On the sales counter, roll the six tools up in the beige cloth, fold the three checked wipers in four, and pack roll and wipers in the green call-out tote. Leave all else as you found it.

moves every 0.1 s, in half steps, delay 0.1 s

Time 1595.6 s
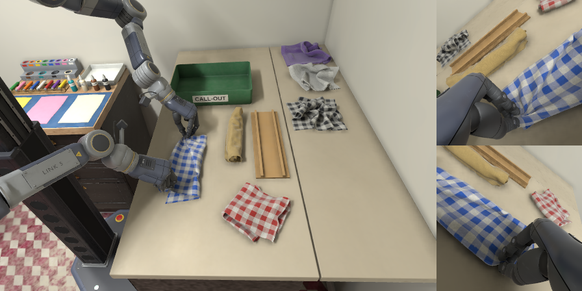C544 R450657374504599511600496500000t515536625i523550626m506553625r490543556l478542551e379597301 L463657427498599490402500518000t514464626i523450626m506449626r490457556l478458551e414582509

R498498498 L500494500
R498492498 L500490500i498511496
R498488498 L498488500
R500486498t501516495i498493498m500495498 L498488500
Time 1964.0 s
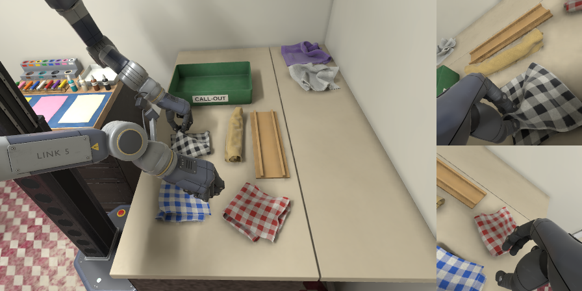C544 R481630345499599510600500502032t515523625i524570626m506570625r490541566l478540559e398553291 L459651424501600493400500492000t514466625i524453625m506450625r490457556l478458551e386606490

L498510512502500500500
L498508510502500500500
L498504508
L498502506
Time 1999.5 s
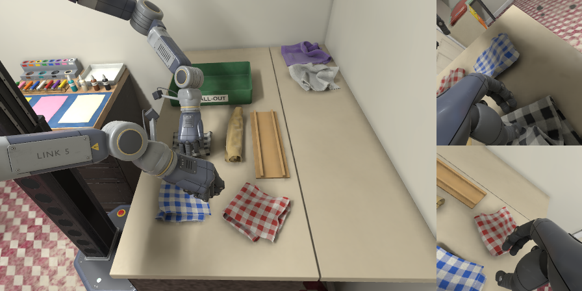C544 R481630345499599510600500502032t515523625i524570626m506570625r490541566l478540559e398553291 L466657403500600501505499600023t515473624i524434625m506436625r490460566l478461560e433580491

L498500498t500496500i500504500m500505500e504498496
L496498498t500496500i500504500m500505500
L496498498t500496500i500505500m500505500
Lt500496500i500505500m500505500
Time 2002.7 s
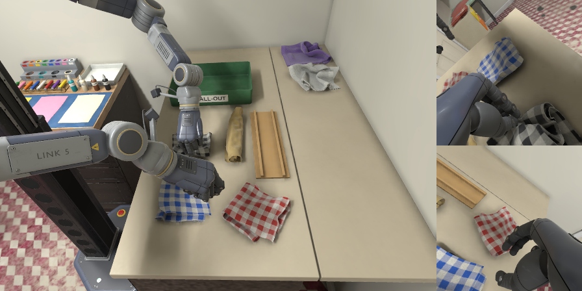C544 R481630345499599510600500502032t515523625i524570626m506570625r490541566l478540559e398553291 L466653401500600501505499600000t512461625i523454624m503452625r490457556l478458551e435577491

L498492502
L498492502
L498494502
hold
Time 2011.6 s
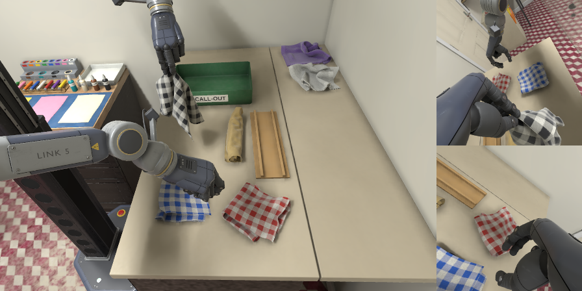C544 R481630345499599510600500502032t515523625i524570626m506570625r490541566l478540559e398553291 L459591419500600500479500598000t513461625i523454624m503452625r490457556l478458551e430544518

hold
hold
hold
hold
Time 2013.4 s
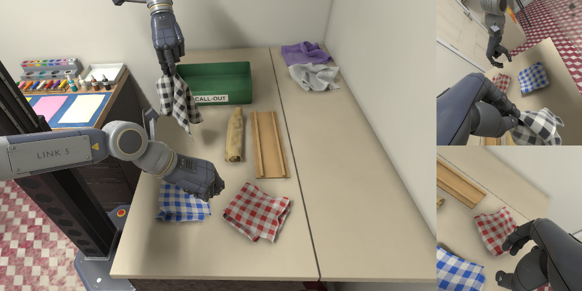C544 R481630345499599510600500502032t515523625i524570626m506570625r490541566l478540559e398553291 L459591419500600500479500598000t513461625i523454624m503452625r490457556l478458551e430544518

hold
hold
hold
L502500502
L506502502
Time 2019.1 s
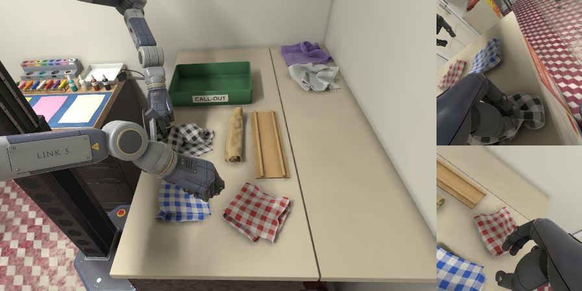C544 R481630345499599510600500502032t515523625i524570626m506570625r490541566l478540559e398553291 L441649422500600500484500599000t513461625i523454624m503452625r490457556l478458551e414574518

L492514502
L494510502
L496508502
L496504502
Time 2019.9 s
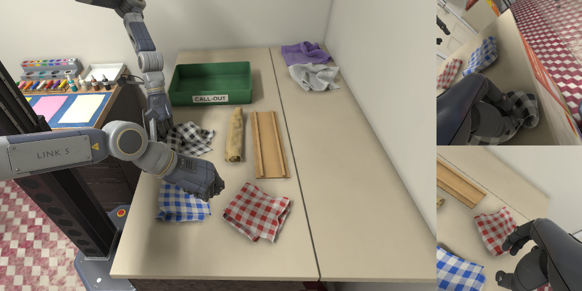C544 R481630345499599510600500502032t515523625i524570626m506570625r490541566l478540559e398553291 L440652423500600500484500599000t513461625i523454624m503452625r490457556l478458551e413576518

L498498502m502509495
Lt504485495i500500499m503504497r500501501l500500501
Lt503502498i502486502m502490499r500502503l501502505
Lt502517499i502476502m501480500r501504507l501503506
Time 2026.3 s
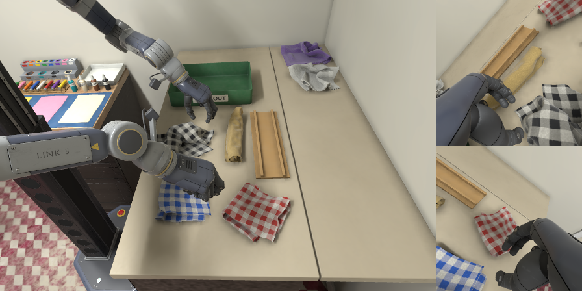C544 R481630345499599510600500502032t515523625i524570626m506570625r490541566l478540559e398553291 L476642430500600500405500530040t515480625i523426625m506426625r490460566l479461560e403597500

L508516500
L508516500500498500500
L510516498500498500500
L510516498
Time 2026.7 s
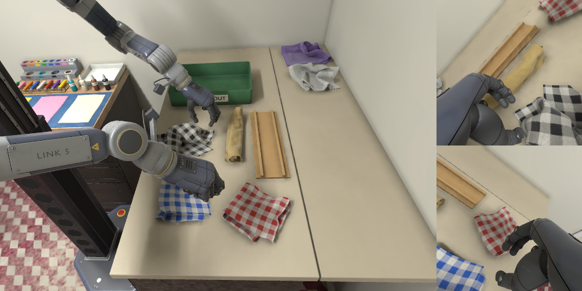C544 R481630345499599510600500502032t515523625i524570626m506570625r490541566l478540559e398553291 L478646429500600500404500529040t515480625i523426625m506426625r490460566l479461560e403598499

L508516500500498498500
L506514498
L504514500500498500500
L502512502
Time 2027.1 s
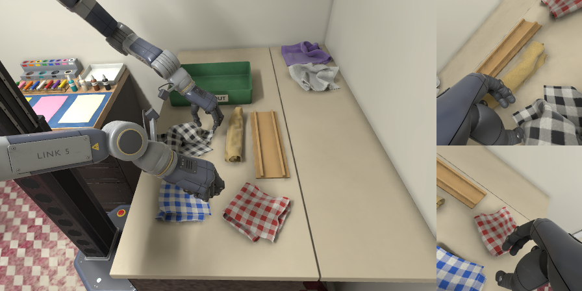C544 R481630345499599510600500502032t515523625i524570626m506570625r490541566l478540559e398553291 L481650428501600500404501527040t515480625i523426625m506426625r490460566l479461560e404598497

L498512502
L496510500
L496510502
L496512502
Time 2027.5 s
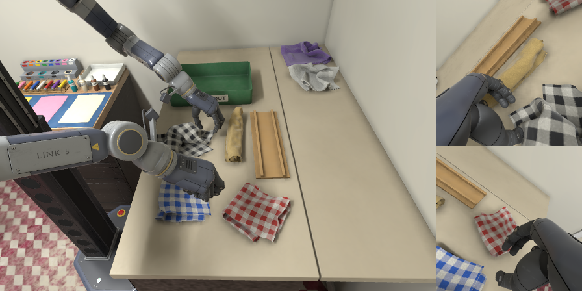C544 R481630345499599510600500502032t515523625i524570626m506570625r490541566l478540559e398553291 L481652428501600500404500527040t515480625i523426625m506426625r490460566l479461560e404599496

L496512502
L496508500
L498506502
L498508502e504498502
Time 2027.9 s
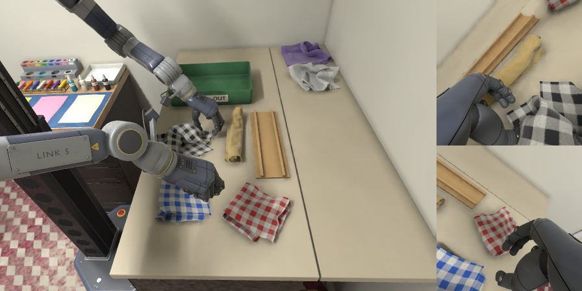C544 R481630345499599510600500502032t515523625i524570626m506570625r490541566l478540559e398553291 L480655428501600500404500527040t515480625i523426625m506426625r490460566l479461560e403599496

L496508502e504498502
L496506502
L498506502
L498504502
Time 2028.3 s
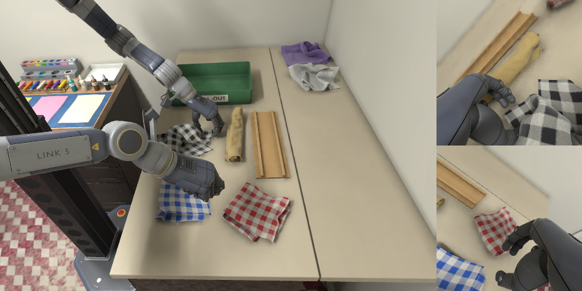C544 R481630345499599510600500502032t515523625i524570626m506570625r490541566l478540559e398553291 L480657428501600500404500527040t515480625i523426625m506426625r490460566l479461560e403599496

hold
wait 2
L498502502
hold
L498502502
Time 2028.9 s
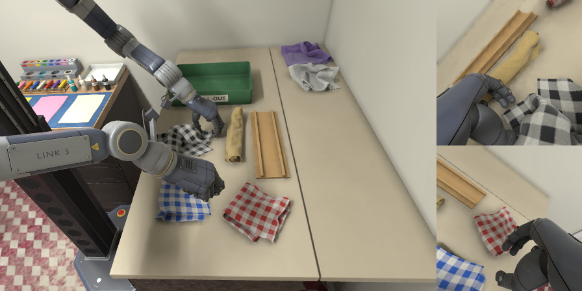C544 R481630345499599510600500502032t515523625i524570626m506570625r490541566l478540559e398553291 L480657429501600500404500527040t515480625i523426625m506426625r490460566l479461560e403600496

L498504502
Lt500501500
hold
L498504502
hold
Lt501500500
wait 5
L498504502500500500500t501501500
hold
hold
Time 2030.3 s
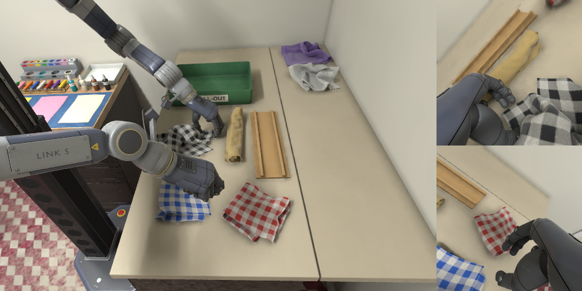C544 R481630345499599510600500502032t515523625i524570626m506570625r490541566l478540559e398553291 L480658428500600500404500527040t515481624i523426625m506426625r490460566l479461560e403600495

L498502502500500502500
hold
L498504502
hold
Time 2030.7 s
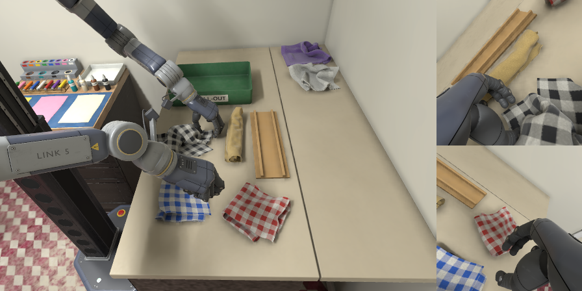C544 R481630345499599510600500502032t515523625i524570626m506570625r490541566l478540559e398553291 L480658428499600500404499527040t515481624i523426625m506426625r490460566l479461560e404599495

Li501499500
Lt501500501
Lm500499500
Lt500495500i500505500m500505500
Lt500494500
Lm500505500
L498502502t500495500i500505500m500505500
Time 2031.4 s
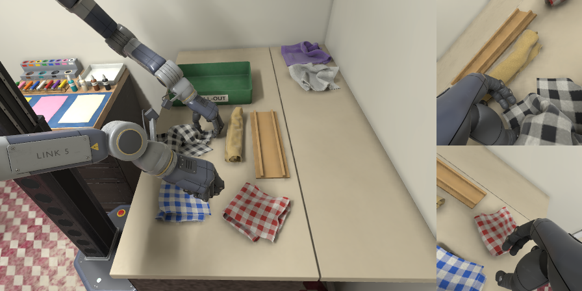C544 R481630345499599510600500502032t515523625i524570626m506570625r490541566l478540559e398553291 L480658428499600501404499527035t515479625i524429625m506429625r490460566l479461560e404599495

Lt500495500i500505500m500505500
Lt500495500i500505500m500505500
L498504502t500494500i500505500m500505500
Lt501494500i500505500m500505500
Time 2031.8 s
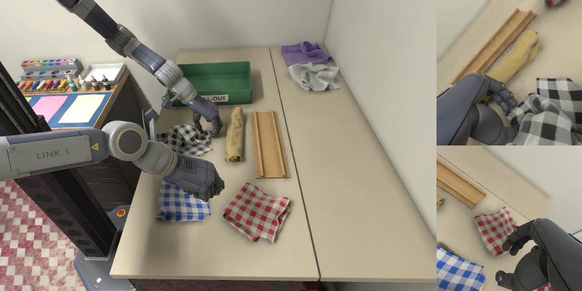C544 R481630345499599510600500502032t515523625i524570626m506570625r490541566l478540559e398553291 L480658428499600501404499527025t514475625i524435625m506435625r490460566l479461560e404599495

Lt501494500i500505500m500505500
Lt501494500i500505500m500505500
Lt501494500i500505500m500505500
Lt500493500i500505500m500505500
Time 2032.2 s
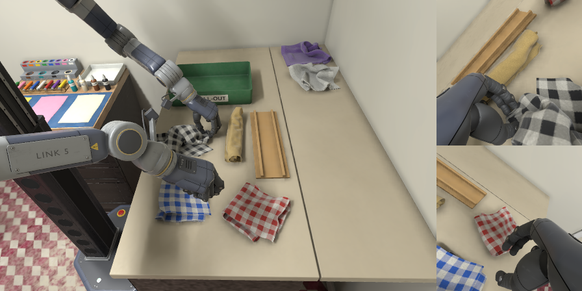C544 R481630345499599510600500502032t515523625i524570626m506570625r490541566l478540559e398553291 L480658428499600501404499527014t515470625i524441625m506441625r490460566l479461560e404599495

L500502502t500493500i500506500m500506500
Lt500493500i500506500m500506500
L498504502t501492499i499507499m500506499
Lt501496499i499508499m500507499
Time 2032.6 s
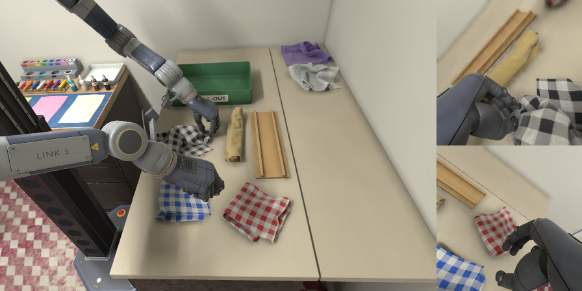C544 R481630345499599510600500502032t515523625i524570626m506570625r490541566l478540559e398553291 L480657428499600501404499527004t514465626i525446626m507446627r490460566l479461560e404599495

Lt501489497i498505498m499505497
L498504502t502482494i498508497m499508496r500500497l500500498
Lt503474491i497509496m498510494l501500497
Lt503474491r500500497
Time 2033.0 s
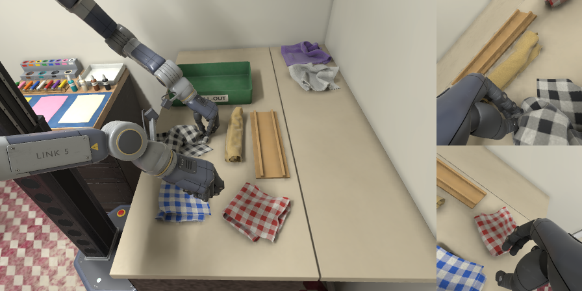C544 R481630345499599510600500502032t515523625i524570626m506570625r490541566l478540559e398553291 L480657428499600501404499527002t514466626i524450626m507448626r490460566l479461559e404599495

L498504504r500500497l501499497
L498502504r500500497
Ll500500498
L498504502r500500497l500500498
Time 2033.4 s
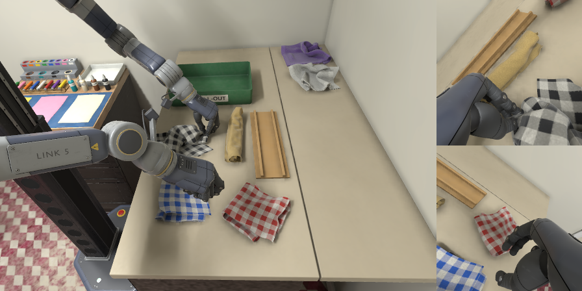C544 R481630345499599510600500502032t515523625i524570626m506570625r490541566l478540559e398553291 L480657428499600501404499527001t514465626i524451625m505448626r490460562l479460556e404599496

Ll500500498
Lr500499497l500499498
Ll500499498
Lr500499498
Lr500499498l500499498
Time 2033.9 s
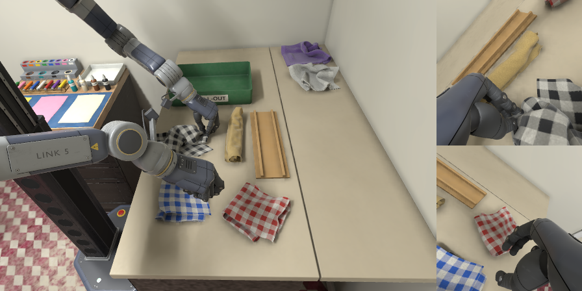C544 R481630345499599510600500502032t515523625i524570626m506570625r490541566l478540559e398553291 L480657428499600501404499527001t514465626i524451625m505448626r490459557l478459551e404599495

hold
Lr500499499
Lr499498499
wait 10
L498500502
hold
L500498504
L500496504
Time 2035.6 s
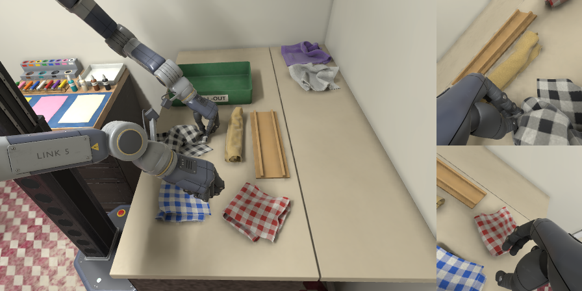C544 R481630345499599510600500502032t515523625i524570626m506570625r490541566l478540559e398553291 L480657428499600501404499527001t514465626i524451625m505448626r490457556l478458551e404599496

L498492504
L498490502500500500500
L498490502
L498490502
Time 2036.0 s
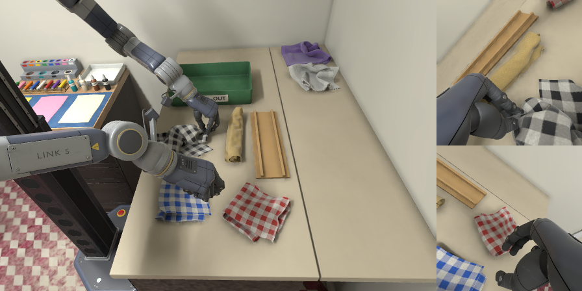C544 R481630345499599510600500502032t515523625i524570626m506570625r490541566l478540559e398553291 L480655429499600501404499527001t514465626i524451625m505448626r490457556l478458551e404599496

L498490504
L498490504
L498492504500500502500
L498490504
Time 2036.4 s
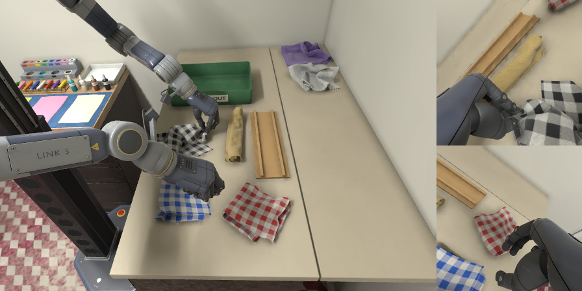C544 R481630345499599510600500502032t515523625i524570626m506570625r490541566l478540559e398553291 L480653429499600501404499527001t514465626i524451625m505448626r490457556l478458551e404599496

L498488506500498500500
L500488508
L500488508500498500500
L500488510500496500500
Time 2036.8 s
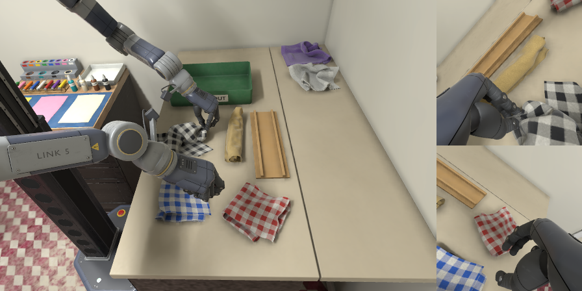C544 R481630345499599510600500502032t515523625i524570626m506570625r490541566l478540559e398553291 L480651430498600501403498526001t514465626i524451625m505448626r490457556l478458551e404598497

L498488510500496500500
L498488510500496500500
L500488510
L500488508500498500500
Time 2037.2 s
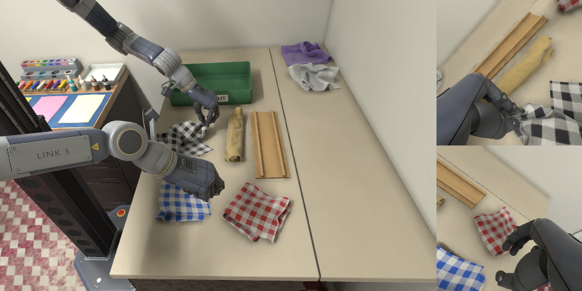C544 R481630345499599510600500502032t515523625i524570626m506570625r490541566l478540559e398553291 L481649432498600501403498523001t513465626i524451625m505448626r490457556l478458551e404598498

L498490506
L498494504
hold
L498498502
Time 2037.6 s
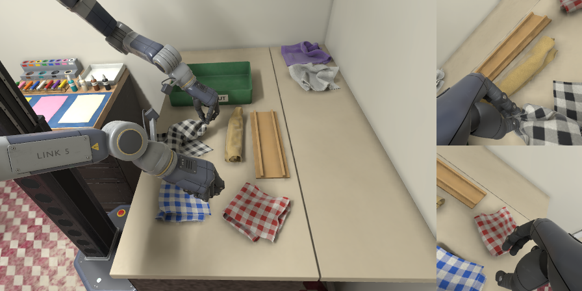C544 R481630345499599510600500502032t515523625i524570626m506570625r490541566l478540559e398553291 L481647433498600501403498522001t513465626i524451625m505448626r490457556l478458551e403598498

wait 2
R498500506t500498500i500503500m500503500
R496500512500498500500 L498500504
R495500522500496500500m500502500 L498500506498498500500
R495502530498496500500 L496498506
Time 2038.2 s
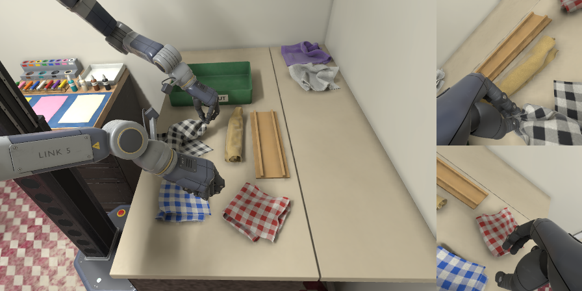C544 R481630347499599510600501503036t515521625i524572626m506573625r490541566l478540559e398553291 L481647434498600501402498522001t513465626i524451625m505448626r490457556l478458551e403598498

R495502538498496500500 L496498506
R492504542498494498500 L496500508
R492504544500494498500 L496500510498500500500
R494504544500494500500e524510513 L496498512496500500500
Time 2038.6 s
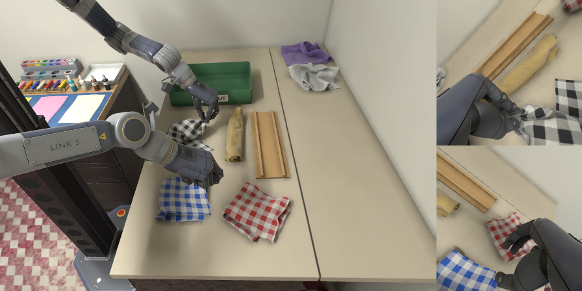C544 R480631355499600509600500507037t515521625i524573626m506573625r490541566l478540559e401557293 L480647435498600500402498521001t513465626i524451625m505448626r490457556l478458551e402598499

R494504544498494500500e527508515 L496498512
R492504542498494500500 L498500512498500500500
R492504544498494500500 L498500512e500494512
R492504544500494500500 L496500512498500502500
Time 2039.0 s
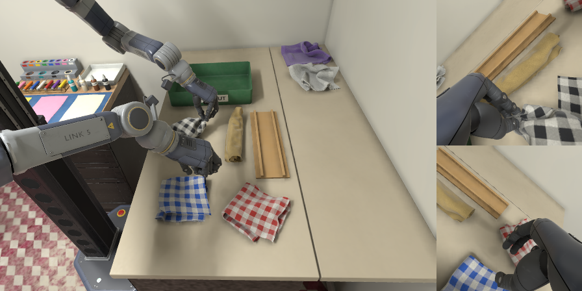C544 R479632366499600508599500512037t515521625i524573626m506573625r490541566l478540559e407561297 L480647437498600497402498522001t513465626i524451625m505448626r490457556l478458551e400598501

R494504544500494498500 L496498512
R492504544498494498500 L496498512498500500500
R492504544498492500500 L496498512496500500500
R492504542500494500500e527506521 L496500510
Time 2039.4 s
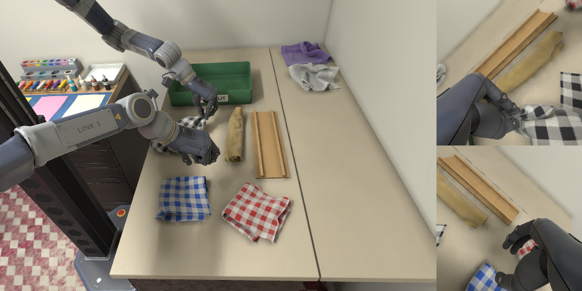C544 R478633374499600508599500517037t515521625i524573626m506573625r490541566l478540559e410564300 L480647440497600496402498522001t513465626i524451625m505448626r490457556l478458551e399597503

R492506540500494500500 L496500512498500500500
R492506540498494500500 L496500512
R495508536498494498500 L496498512498500500500
R495508532500494498500 L496498510498500500500
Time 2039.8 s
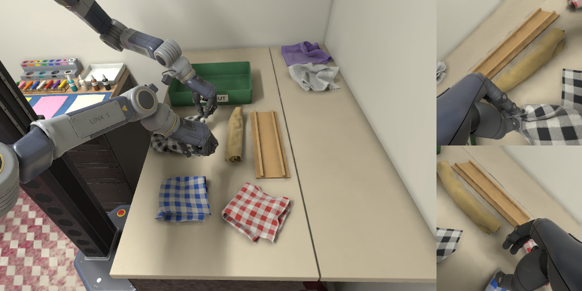C544 R476635383498600507598500521037t515521625i524573626m506573625r490541566l478540559e415566305 L479647442497600494402498522001t513465626i524451625m505448626r490457556l478458551e396597504

R493510530500496500500 L496498512498500500500
R493510528498496500500 L496500510496500502500
R493510528498494498500 L496500510
R493510528500494498500 L496498512498500500500
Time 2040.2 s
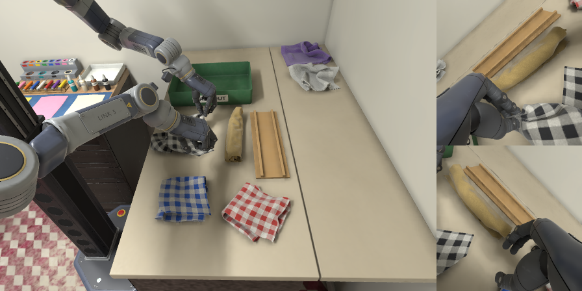C544 R475637390499600506597500525037t515521625i524573626m506573625r490541566l478540559e418569309 L478647444496600492402498522001t513465626i524451625m505448626r490457556l478458551e395597506

R493510528500496498500e515506519 L496498512
R493510528500496500500e515506519 L498500512498500500500
R495510528500494500500e513508521 L496500510
R495510528500494498500e511510520 L496498510498500500500
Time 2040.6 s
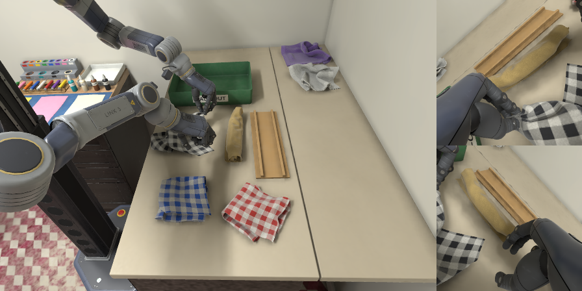C544 R474640396499600505596500529037t515521625i524573626m506573625r490541566l478540559e421571313 L478647447496599490402499522001t513465626i524451625m505448626r490457556l478458551e393596507

R493510526498496498500 L496498510498500500500
R493512526498496500500 L496500510498500502500
R493510528500494500500 L496498510496500502500
R493510528500494498500 L498498512
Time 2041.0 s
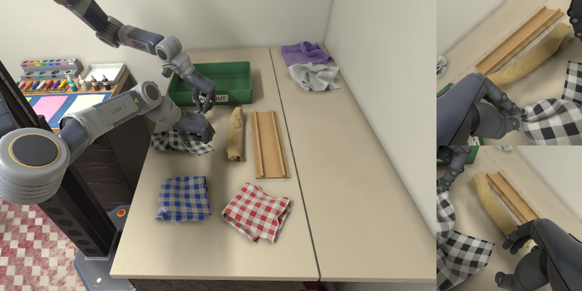C544 R473643403499600504594499533037t515521625i524573626m506573625r490541566l478540559e424574319 L478647449495599488402498522001t513465626i524451625m505448626r490457556l478458551e391595509

R493510526500496498500 L496498510
R493510526500496498500 L496500508498500500500
R495508524500496498500 L496500504
R495508520500496500500e513500517 L496500504
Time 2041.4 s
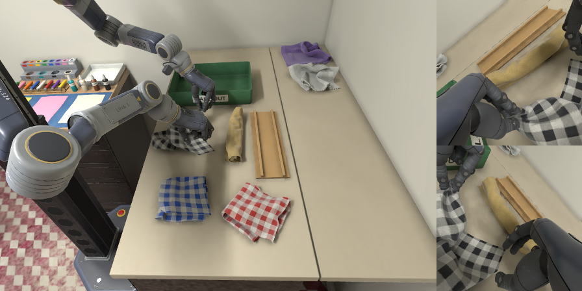C544 R473645409500600504593498536037t515521625i524573626m506573625r490541566l478540559e425576323 L477647451495599487402498522001t513465626i524451625m505448626r490457556l478458551e390595510

R495506514 L498498504
R496502508500498500500 L498498502
hold
hold
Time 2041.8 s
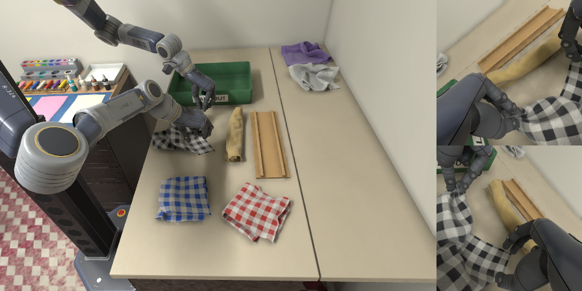C544 R472646411500600504592499538037t515521625i524573626m506573625r490541566l478540559e426576325 L477647452495599487402498522001t514465626i524451625m505448626r490457556l478458551e390595510

hold
hold
hold
R498500498 L498498498
hold
hold
R498498498
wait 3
R500502500
R500504500500502498500
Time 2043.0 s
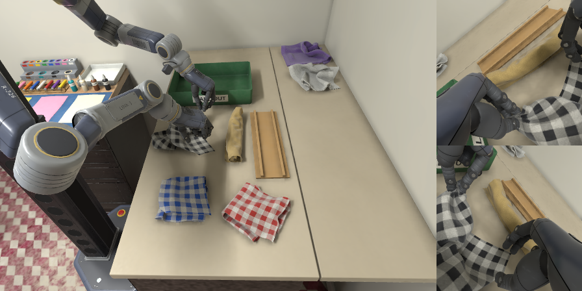C544 R472646411500600504593499538037t515521625i524573626m506573625r490541566l478540559e426576324 L477647451495599487402498522001t514465626i524451625m505448626r490457556l478458551e390595510

R500506500500504498500
R502510500498504500500
R504514502498504500500
R504514500500504500500
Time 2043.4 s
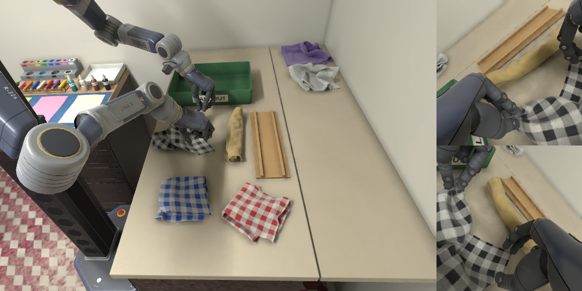C544 R473649411501600503594498535037t515521625i524573626m506573625r490541566l478540559e426578326 L477647451495599487402498522001t514465626i524450625m505448626r490457556l478458551e390595510

R504514500500506500500
R504514500
R502514502500504498500
R504512500500504498500
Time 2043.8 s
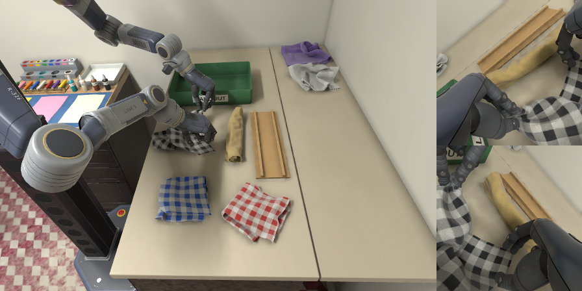C544 R475652411501600503595498532037t515521625i524573626m506573625r490541566l478540559e425581328 L477647451495599487402498522001t514465626i524450625m505448626r490457556l478458551e390595510

R502512500500504500500
R502510500
R500508500
R498506500
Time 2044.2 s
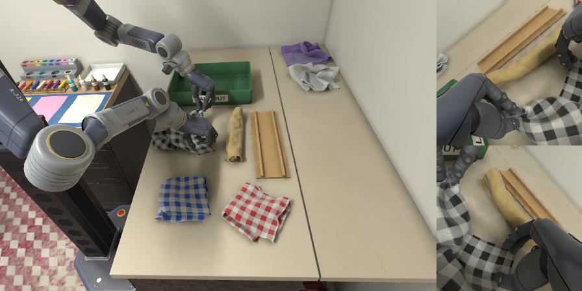C544 R475655411501600503595498530037t515521625i524573626m506573625r490541566l478540559e425582330 L477647451495599487402498522001t514465626i524450625m505448626r490457556l478458551e390595510

R498506500
R498508498
R498508498e502498504
R496506498e504498504
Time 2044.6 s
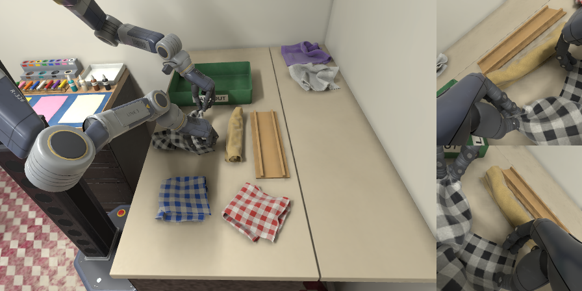C544 R475657411501600503595498530037t515521625i524573626m506573625r490541566l478540559e425582330 L477647451495599487402498522001t514465626i524450625m505448626r490457556l478458551e390594510

R498502500
R498502500
hold
Li497508496
Rt500500499
hold
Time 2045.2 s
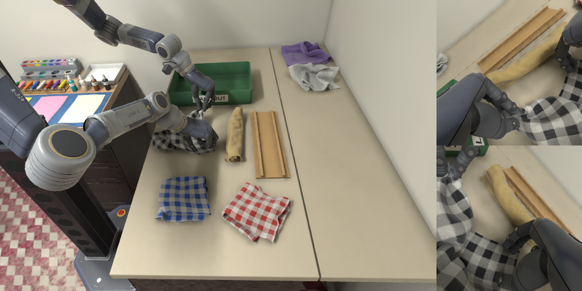C544 R475657412501600503595498530037t515521624i524573626m506573625r490541566l478540559e425582330 L477647451495599487402498522001t513465626i523450625m505448626r490457556l478458551e390595510

hold
Rt501500500
R498502498
R498504498
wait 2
R498504500
